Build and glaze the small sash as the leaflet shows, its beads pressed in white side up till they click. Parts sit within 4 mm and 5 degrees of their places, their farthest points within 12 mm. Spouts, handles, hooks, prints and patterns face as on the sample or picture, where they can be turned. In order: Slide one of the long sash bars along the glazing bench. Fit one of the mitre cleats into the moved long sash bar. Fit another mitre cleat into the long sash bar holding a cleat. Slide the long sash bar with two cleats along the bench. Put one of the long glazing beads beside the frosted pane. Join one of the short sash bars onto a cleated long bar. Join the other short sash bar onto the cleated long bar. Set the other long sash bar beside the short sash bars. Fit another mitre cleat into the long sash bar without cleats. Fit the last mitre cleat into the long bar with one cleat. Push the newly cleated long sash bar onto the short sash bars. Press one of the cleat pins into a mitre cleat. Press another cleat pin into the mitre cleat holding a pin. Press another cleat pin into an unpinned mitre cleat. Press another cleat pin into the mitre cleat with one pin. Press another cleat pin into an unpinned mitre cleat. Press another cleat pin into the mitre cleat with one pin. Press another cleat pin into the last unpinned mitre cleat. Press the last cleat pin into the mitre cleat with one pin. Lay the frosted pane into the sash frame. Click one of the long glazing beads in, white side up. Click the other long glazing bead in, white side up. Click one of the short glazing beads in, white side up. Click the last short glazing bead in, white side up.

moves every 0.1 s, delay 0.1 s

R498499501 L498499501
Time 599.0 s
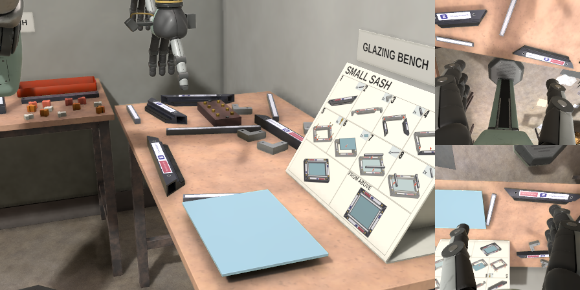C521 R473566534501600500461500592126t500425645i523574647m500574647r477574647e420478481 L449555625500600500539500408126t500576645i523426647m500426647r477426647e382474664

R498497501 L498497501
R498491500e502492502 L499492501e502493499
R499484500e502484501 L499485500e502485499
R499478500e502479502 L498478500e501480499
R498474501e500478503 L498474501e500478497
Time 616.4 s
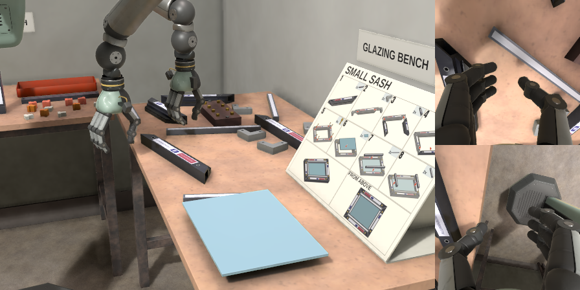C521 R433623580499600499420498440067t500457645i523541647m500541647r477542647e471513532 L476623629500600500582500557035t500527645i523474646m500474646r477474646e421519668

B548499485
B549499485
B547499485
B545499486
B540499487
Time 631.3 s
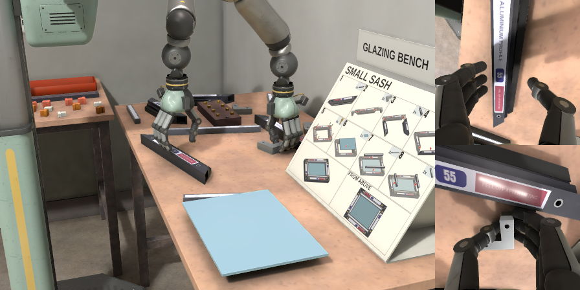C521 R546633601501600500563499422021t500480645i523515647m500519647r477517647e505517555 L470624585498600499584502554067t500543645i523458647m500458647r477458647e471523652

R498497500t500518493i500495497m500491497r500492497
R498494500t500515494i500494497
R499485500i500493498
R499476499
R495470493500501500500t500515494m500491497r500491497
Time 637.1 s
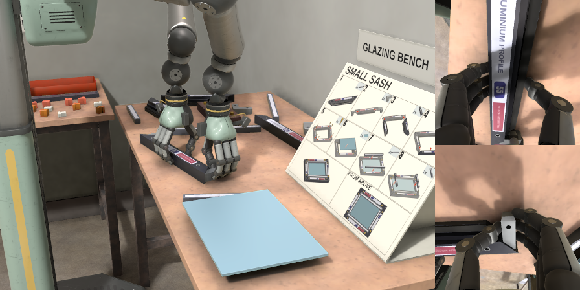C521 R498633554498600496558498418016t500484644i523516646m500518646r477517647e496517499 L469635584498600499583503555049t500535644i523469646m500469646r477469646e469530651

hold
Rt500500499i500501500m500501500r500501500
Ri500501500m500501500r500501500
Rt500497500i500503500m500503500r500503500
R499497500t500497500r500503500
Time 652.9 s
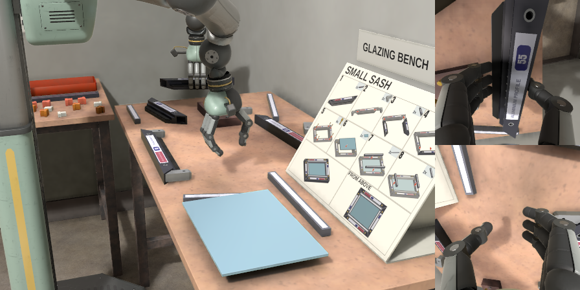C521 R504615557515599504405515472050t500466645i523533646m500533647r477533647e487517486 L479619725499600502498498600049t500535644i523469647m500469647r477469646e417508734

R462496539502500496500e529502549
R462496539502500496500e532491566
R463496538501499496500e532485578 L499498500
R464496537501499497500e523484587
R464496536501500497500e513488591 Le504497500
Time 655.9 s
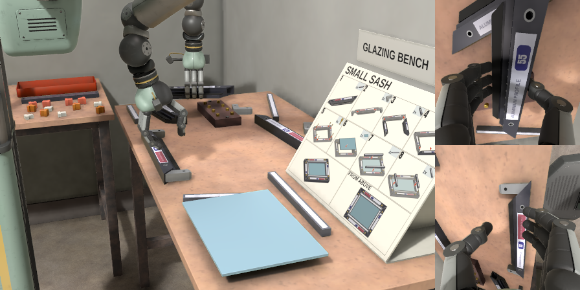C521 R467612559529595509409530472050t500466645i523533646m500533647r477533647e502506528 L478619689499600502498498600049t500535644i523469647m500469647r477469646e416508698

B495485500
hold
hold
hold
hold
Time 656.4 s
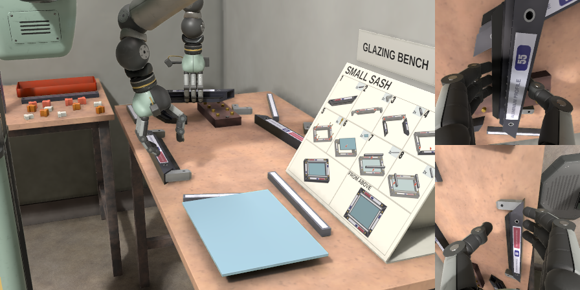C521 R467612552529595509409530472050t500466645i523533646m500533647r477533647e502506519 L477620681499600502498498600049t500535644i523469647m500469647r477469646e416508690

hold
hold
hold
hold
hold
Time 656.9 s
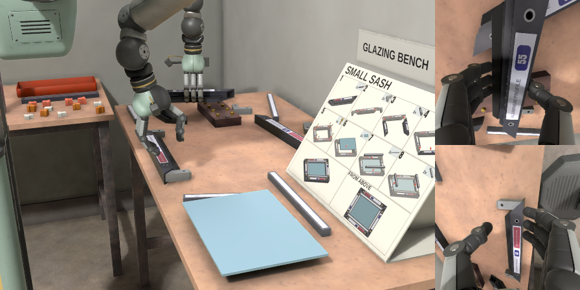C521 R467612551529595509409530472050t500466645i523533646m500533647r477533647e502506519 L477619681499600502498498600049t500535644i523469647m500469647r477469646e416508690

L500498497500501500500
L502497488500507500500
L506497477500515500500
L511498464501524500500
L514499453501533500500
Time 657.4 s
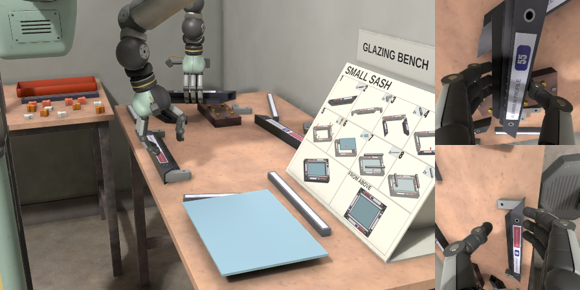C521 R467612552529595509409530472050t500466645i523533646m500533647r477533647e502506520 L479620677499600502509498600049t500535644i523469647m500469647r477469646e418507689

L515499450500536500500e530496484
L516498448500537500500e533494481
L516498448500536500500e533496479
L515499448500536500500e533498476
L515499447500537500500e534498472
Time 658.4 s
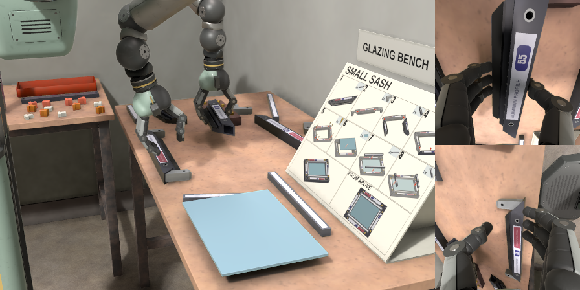C521 R467612552529595509409530472050t500466645i523533646m500533647r477533647e502506520 L496621622501600501599499512049t500535644i523469647m500469647r477469646e452504663

L515499449500536500500
L515499449500536500500
L515499449500536500500
L516498449500536500500
L516498450500535500500
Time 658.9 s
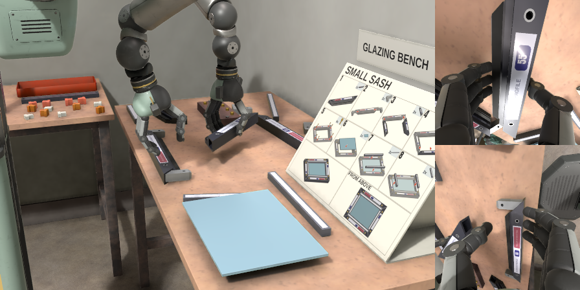C521 R467612551529595509409530472050t500466645i523533646m500533647r477533647e502506520 L505621594501600499584499445049t500535644i523469647m500469647r477469646e465503639

L515499452500534499500
Re501500497 L512499458500530499500e507510461
L509498467500524500500e504515472
Re500501496 L506499478499517500500e502513481
L504498485499511499500
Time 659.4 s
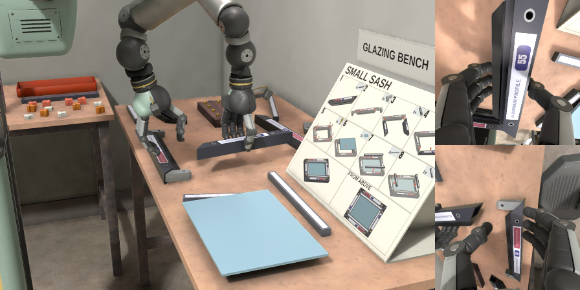C521 R467612551529595509409530472050t500466645i523533646m500533647r477533647e502506520 L513622570500600499539499408049t500535644i523469647m500469647r477469646e470507616

L501497494500505499500
hold
hold
hold
L499498500
R499501500 L499500500
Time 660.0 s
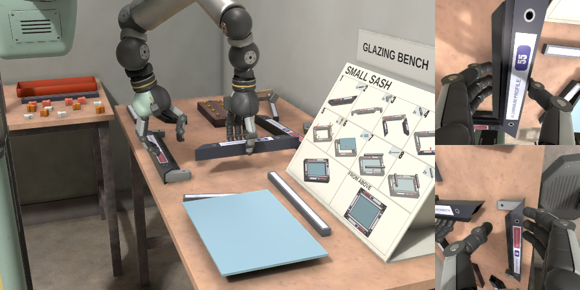C521 R467612551529595509409530472050t500466645i523533646m500533647r477533647e502506520 L514622566501600499529499404049t500535644i523469647m500469647r477469646e470508612

R498510501500501500500e499503503 L496508501500500501500e500515501
R498520503499502500500e498511506 L494517502e500524503
R498527505499502501500e498521502 L495525503500501500500
R498532504499502501500e500526499 L496527502
R499526502 L494520499
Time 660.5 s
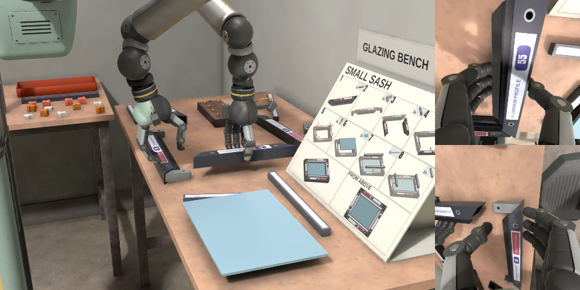C521 R467620552528596507408529474050t500466645i523533646m500533647r477533647e501511522 L513629566500600499529499404049t500535644i523469647m500469647r477469646e470516613

R499515500 L491510497
R499506500 L486503496
R499501501 L484499496t500474493i500516496m500516496r500516496
R500499501 L482499496
L479499495
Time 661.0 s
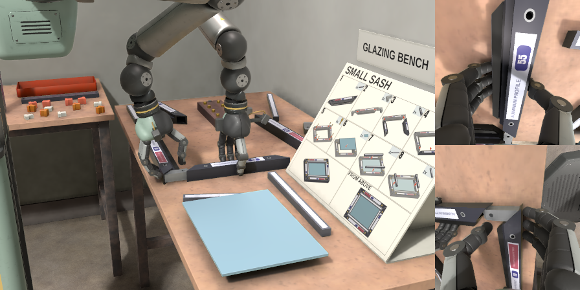C521 R468629553528596507408529475050t500466645i523533646m500533647r477533647e501518522 L508636565500600499528499404049t500535644i523469647m500469647r477469646e470519613

R501499501 L478499493
R501499501m500499500 L478499492
R501499501i500499500 L481499493
L485499495
R501499501i500498500m500498500 L488499497
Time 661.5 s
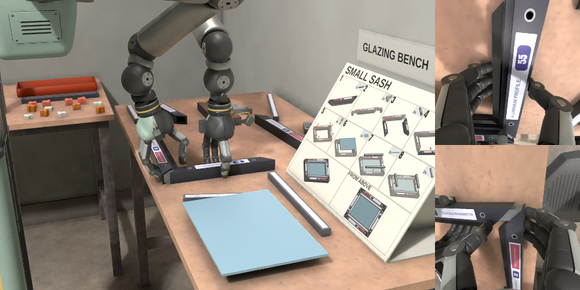C521 R468628553528596507408528475051t500466645i523534646m500534647r477534647e501517521 L497635561500600499529499404049t500535644i523469647m500469647r477469646e470519616

L490499498
Rr500498499
hold
Ri500497500
hold
Rm500497500r500497500 L498500500t500480496i500512497m500512497r500512497
R498499499 Lt500493499i500504499m500504499r500504499
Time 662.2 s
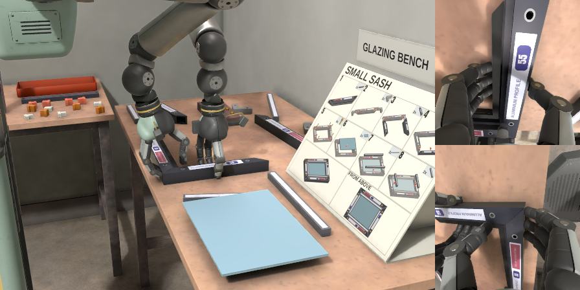C521 R469628553528596507408528475051t500466645i523534647m500534647r477534646e501517521 L494635560500600499529499404049t500535644i523469647m500469647r477469646e470519616

R496499499 L499500500t500501500i500499500m500499500r500499500
Ri500497500m500497499 L500499500501500501500
Ri500498500 L500497500i500499500m500499500r500499500
R498500500i500500499m500500499r500501500 L499488500500500500500t500501500i500499500m500499500
Ri500501500m500501500r500501500 L499477501t500502500i500497500m500497500r500497500
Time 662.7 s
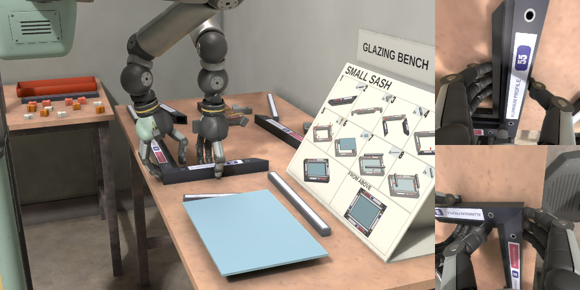C521 R468628553528596507408529475048t500466645i523532647m500532646r477532646e501518521 L494635560499600500529500404053t500538645i523467647m500467647r477467647e470519615

R498499500 L497467506t500505500i500494500m500494500r500494500
L492463513t500498500i500501500m500501500r500501500
L485474526t500498500i500502500m500502500r500502500
L479487539t500490499i500506499m500506499r500506499
L475496546t500498500i500502500m500502500r500502500
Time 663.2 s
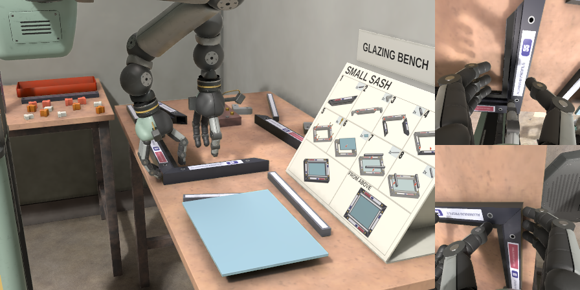C521 R468628553528596507408529475049t500466645i523533647m500532646r477533646e501518522 L491620566500600499529499404055t500539645i523465647m500465647r477465647e469509626

R499498501 L474498549t500497500i500502500m500501500r500501500
R500489501 L473499550t500500501i500499500m500499500r500499500
R502480504t500498500i500502500m500502500r500502500 L473500549i500499500r500499500
R507478515500501502500t500495500i500505500m500506500r500505500 L473500548501500500500e476493542
R512482526499503504500t500491500i500509500m500509500r500509500 L473500549e473492540
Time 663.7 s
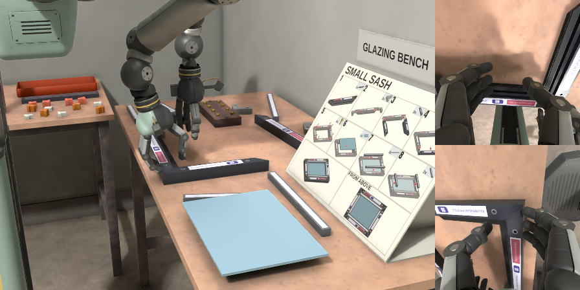C521 R468624554528596507408529475050t500465645i523533647m500533646r477533646e501514522 L478619593500600499529499404050t500535645i523468646m500467646r477467646e459505652

R519490537499504505500 L473499549e467496543
R522496544499504506500 L474499549e459507547
R524499548499504506500 L473500549e455509544
R524500548498503506500 L473500547e451512541
R523499546499503506500 L477499540
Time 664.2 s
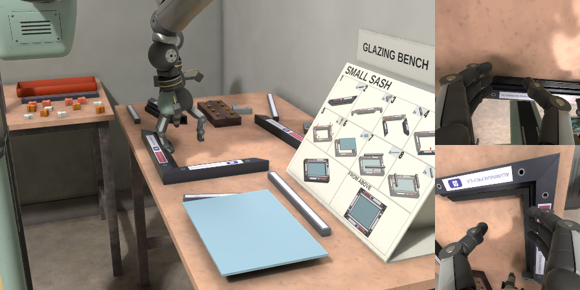C521 R479619574518598503404519481066t500457645i523541647m500541646r477541646e501509523 L463619620500600500529500404050t500535645i523467646m500467646r477467646e439505676

R524499547500504506500 L481499534
R523501545500504506500 L487500522
R524499544500504506500 L493499512e482504509
R521501539500504505500 L496500505
R517504531500503504500
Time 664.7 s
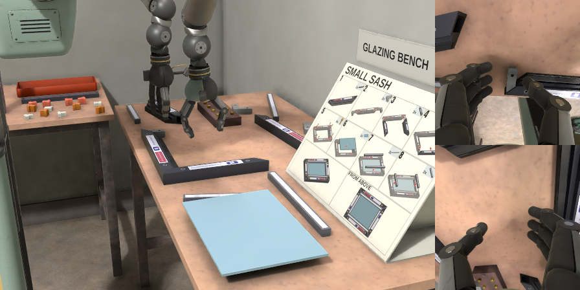C521 R493619602505600500401505488067t500457645i523542647m500541646r477542646e494513540 L454619637500600500529500404050t500535645i523467646m500467646r477467646e419508688

R511506520500502502500
R505507509
R501505502501500500500
hold
hold
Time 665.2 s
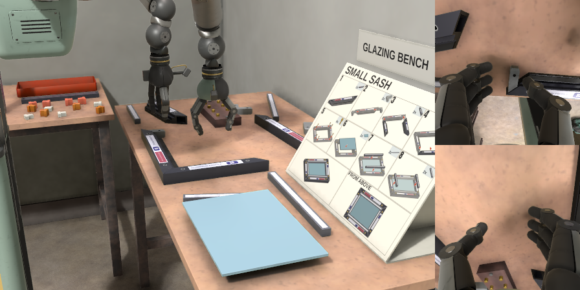C521 R497623610502600500401501490067t500457645i523542647m500541646r477542646e490516545 L454619637500600500529500404050t500535645i523467646m500467646r477467646e420508688

hold
hold
hold
R500499498
hold
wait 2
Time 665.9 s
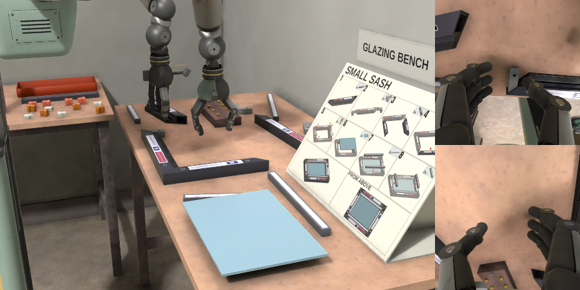C521 R497623610502600500401502490067t500457645i523542647m500541646r477542646e490516545 L454619637500600500529500404050t500535645i523467646m500467646r477467646e420508688

B500502504
B502510515
L499499500 B504520530
B506530545
B507538556
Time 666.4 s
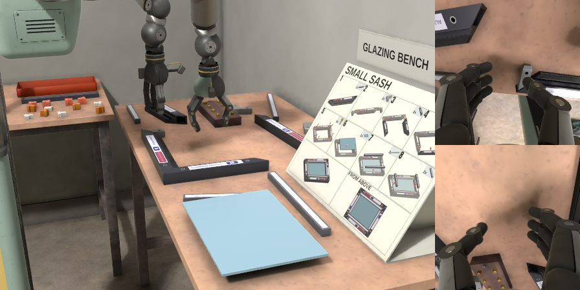C521 R493622622501600501401502484067t500457645i523542647m500541646r477542646e490516554 L448619646500600501535501406050t500535645i523467646m500467646r477467646e413508694

B507543564
B507546568
B507544567
B507542565
B506536555
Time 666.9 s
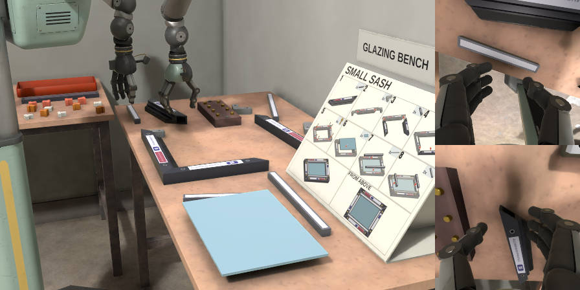C521 R465623671502600500408502460067t500457645i523542647m500541646r477542646e480516602 L416620684500600500557500418050t500535645i523467646m500467646r477467646e372508720

B505529544
B503519529
B502508514
hold
hold
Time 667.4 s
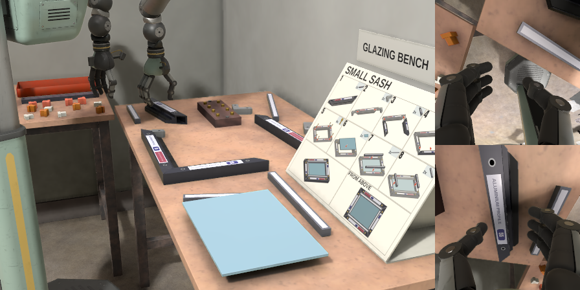C521 R448623691502600501414502449067t500457645i523542647m500541646r477542646e470516629 L398619698500600500566500425050t500535645i523467646m500467646r477467646e346508730

hold
hold
hold
hold
hold
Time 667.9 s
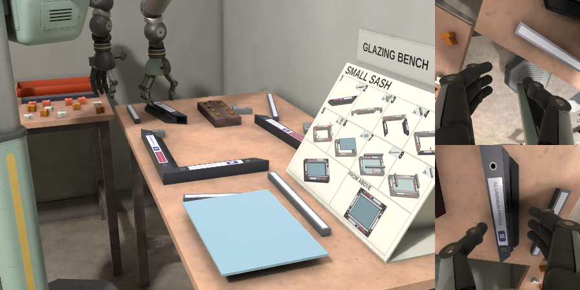C521 R449623691502600501414502449067t500457645i523542647m500541646r477542646e470516629 L399620697500600500566500425050t500535645i523467646m500467646r477467646e346508729

hold
hold
R501506499500501500500 L505498490499496499500
R502514499499501500500 L511498481499491498500
R501520499499501500500 L520497469498486497500
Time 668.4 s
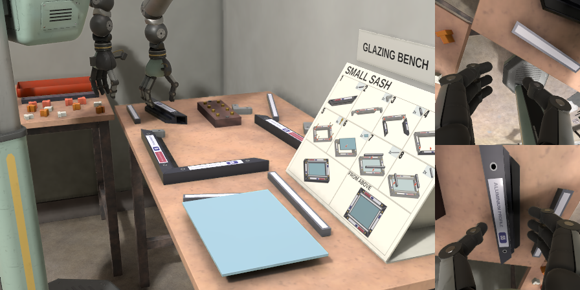C521 R450625691501600501413502450067t500457645i523542647m500541646r477542646e470517629 L401619695501600499569499428050t500535645i523467646m500467646r477467646e347508730

R500520499t500502500i500498500m500499500r500498500 L526495459497483496500
R500515498t500503500m500498500 L528495455497481496500
R500510498t500501500i500499500r500499500 L529495454497480496500e542506493
R500505498t500504500i500496500m500496500r500496500 L529495454498480495500e544506491
R499502498t500505500i500495500m500495500r500495500 L529495454498479494500e546508485
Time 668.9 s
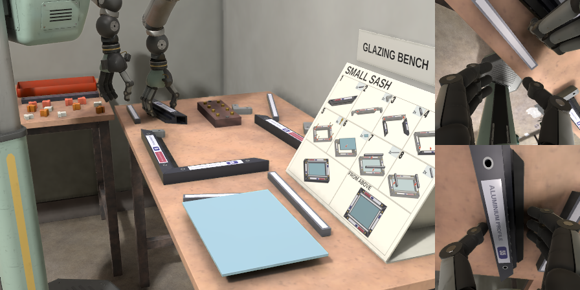C521 R450633691501600500413501451064t500458645i523540647m500540646r477540646e466523630 L415617673509600496589490455050t500534645i523467646m500467646r477467646e365512727

R500501499i500495500m500495500r500495500 L528495454498479494500
Rt500505500i500495500m500495500r500495500 L528494454499480495500
Rt500505500i500495500m500495500r500495500 L528495454499480495500
Rt500505500i500495500m500495500r500495500 L529495455500479494500
Rt500499500i500499500m500501500r500495500 L529495455500480494500e554497458
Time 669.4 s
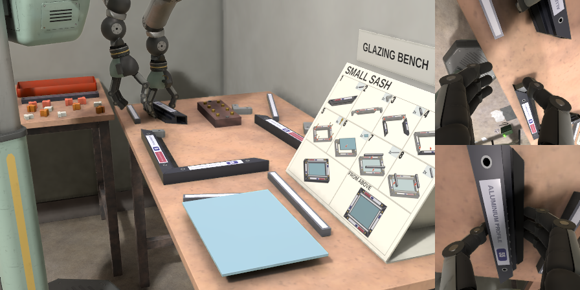C521 R450634691501600500413501451052t500464645i523534647m500534646r477534647e466524630 L431615648520598499598480492050t500534645i523467646m500467646r477467646e393516715

Rt500510498i500495499m500496499 L527495456500481494500e553486450
Rt500521495i500490498m500490498r500491498 L524496461501482495500e548480448
Rt500529491i500486497m500486497r500487497 L519496469501486496500e534485457
Ri500486497 L512497479501491497500e521490470
Rt500528491i500484497m500485497r500485497 L507498487500494498500e511494482
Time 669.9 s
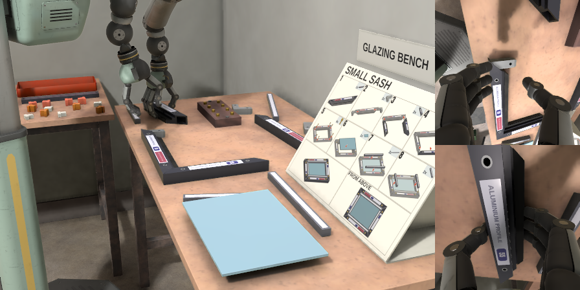C521 R450634690501600500413501451049t500466645i523533647m500533646r477533646e466524630 L445612628528596507593472522050t500534645i523467646m500467646r477467646e420511689

L503499494e505496493
hold
L498499499500500500500
hold
hold
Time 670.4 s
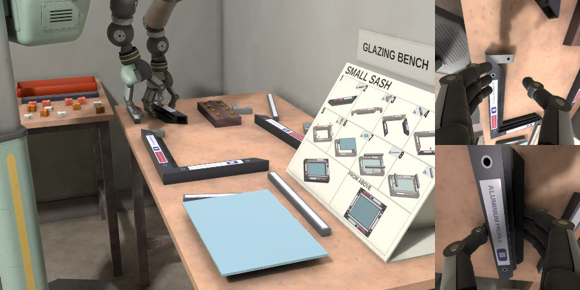C521 R450634691501600500413501451049t500466645i523532647m500533646r477533646e466524630 L446612626528596508592471526050t500534645i523467646m500467646r477467646e423508684

hold
hold
R498499499 L499500500
R498499500
L500500500
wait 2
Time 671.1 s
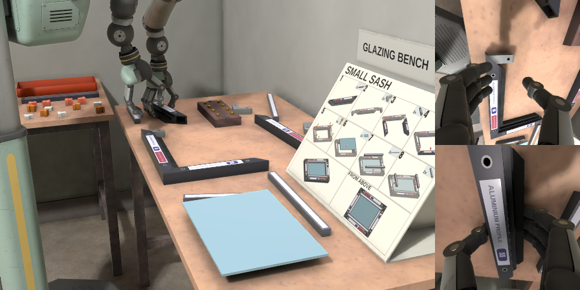C521 R450634691501600500413501451049t500466645i523532647m500533646r477533646e466524630 L446612626528596508592471526050t500534645i523467646m500467646r477467646e423509684

hold
R499497499
R499494499
R500486499
R501478498
R503469494500497500500
R509466489500492500500
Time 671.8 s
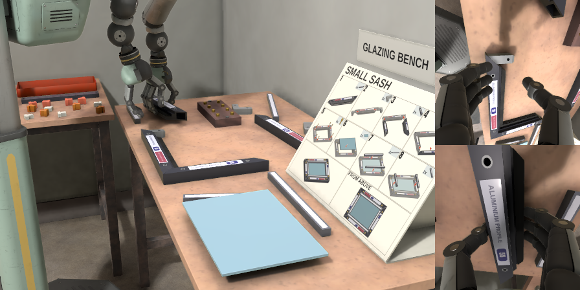C521 R450629691501600500413501451049t500466645i523532647m500533646r477533646e468521629 L446612626528596508592471526050t500534645i523467646m500467646r477467646e423509684

R518476478500484500500
R525489469500478500500e531480478 Le499501503
R531496463500473501500e533480474
R533499460500471501500
R533501460500471500500
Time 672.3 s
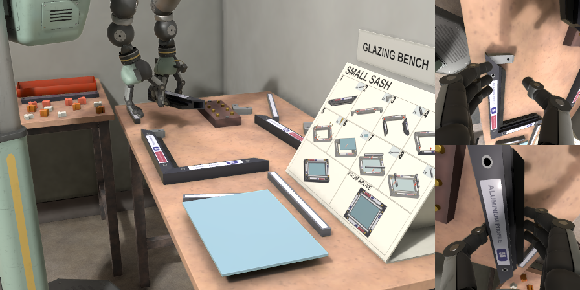C521 R461620678501600501434501425049t500466645i523532647m500533646r477533646e483508620 L446612626528596508592471526050t500534645i523467646m500467646r477467646e423509684

R532501460500471500500
R532500460500471500500
R532500461500471500500e523491467
R531500462500471500500e524502462
R530500463500472500500e523508459
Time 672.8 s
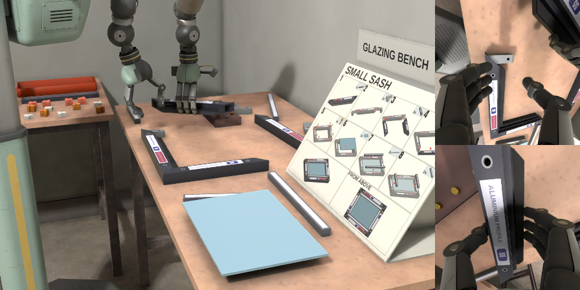C521 R479621657500600502483502401049t500466645i523532647m500533646r477533646e498501602 L446612626528596508592471526050t500534645i523467646m500467646r477467646e423509684

R526500468500476500500e519509462
R520498476500481500500e513508470
R513498484500487500500e509507478
R506499491500492500500e505506487
R502498496e502504494
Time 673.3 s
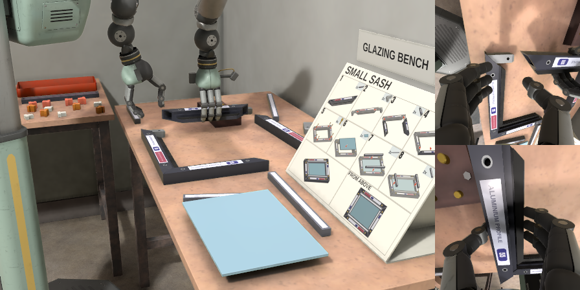C521 R492622641499600502523502403049t500466645i523532647m500533646r477533646e507505583 L446612626528596508592471526050t500534645i523467646m500467646r477467646e423509684

hold
hold
R499498500
R499500500 L498501499
R499507501499500499500 L495510498
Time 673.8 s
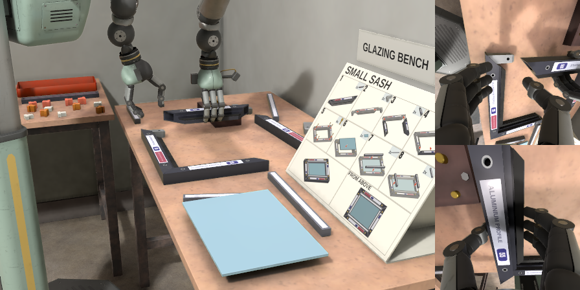C521 R493622640499600502526502404049t500466645i523532647m500533646r477533646e508506581 L446612626528596508592471526050t500534645i523467646m500467646r477467646e423509684

R499516501499501498500 L493521498500499500500
R499523501 L493530498499499500500
R498525501 L495534497499499500500
R494518500e498522502 L496527498
R490508497e499518499 L498517499
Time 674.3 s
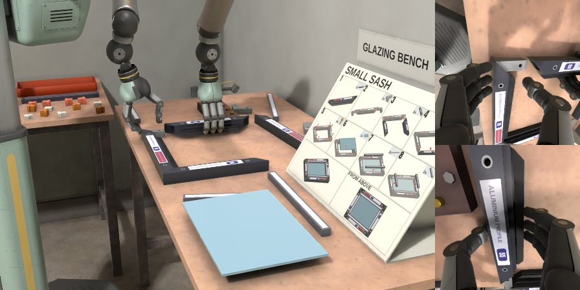C521 R493633640501600501526500403049t500466645i523532647m500533646r477533646e506513584 L444627624528596508592471527050t500534645i523467646m500467646r477467646e423518682

R487500495 L500507500
R483499495
R480499495 L499499501
R478499495 L500499501
R477499495 L501499501
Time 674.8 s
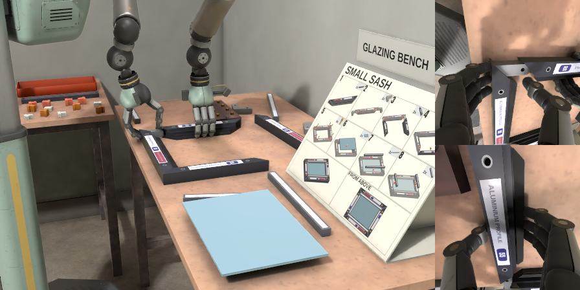C521 R486634638502600501525500403049t500466645i523532647m500533646r477533646e506517583 L444630624528596508592471527051t500534645i523466646m500466646r477466646e423522682

R477499495 L501499501
R480499495 L501499501m500502501r500501501
R483499496 L501499501i500502501r500502501
R486499497 L502499501i500503500
R489499498
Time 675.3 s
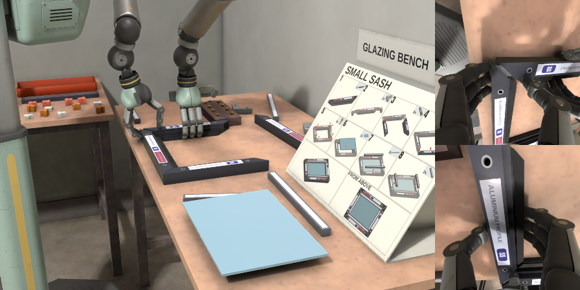C521 R476634636502600501526500403049t500466645i523532647m500533646r477533646e506519585 L445630625527596508592472527051t500535645i523466647m500466647r477466647e422521682

R493499499 Lm500503500
Li500503500
Lr500502500
R497499499 Lm500502499r500502499
R497500499t500521495i500488498m500489499r500488498
Rt500507499i500496500m500496500r500496500 L498499500r500502499
R498500500t500499500i500501500m500501500r500501500 L496499499m500503499
Li500503499r500502499
